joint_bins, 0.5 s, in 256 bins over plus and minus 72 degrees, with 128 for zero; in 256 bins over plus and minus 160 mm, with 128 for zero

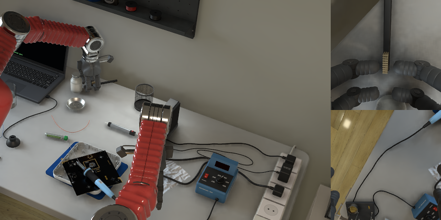R joints 113 5 -86 79 99 -96 -15, 540 63 236, 0 0 -100, 0 100 0, 126, tips 18 -74 147, 18 74 147, -18 74 147, -18 -74 147. L joints -55 98 36 62 101 -63 83, 399 775 3, -3 12 -99, 26 -96 -12, 14, tips 18 15 130, 18 -15 129, -18 -15 129, -18 15 129. Torso joints 236. Camera 360 -904 1351, 15 74 -65, 99 -13 9

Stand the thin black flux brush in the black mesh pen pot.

128 128 128 128 128 128 128 255 128 128 128 128 128 128 128 128 128 128 128 128 128 130 123 127 131 131 127 2 128 124 129 128 134 128 128 134 128 128 122 128 129
